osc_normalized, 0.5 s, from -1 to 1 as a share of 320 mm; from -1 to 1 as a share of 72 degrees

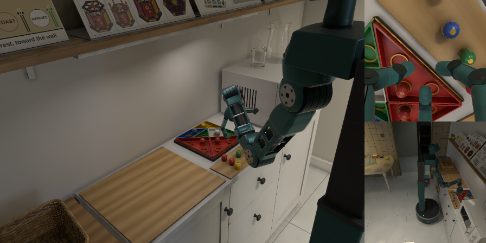R 482 -176 876, 1 0 -100, -43 90 -1, 34, tips 0 -25 152, 21 12 153, -22 13 153. Base. Camera -306 685 1568, 71 -52 -47, -60 -80 -4

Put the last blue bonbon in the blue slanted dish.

[-0.174, -0.062, -0.019, -0.001, 0.001, -0.137, 0.54, 0.000, 0.000, 0.000, 0.000, 0.000, 0.000, 0.000, 0.000, 0.000, 0.000, 0.000, 0.000]
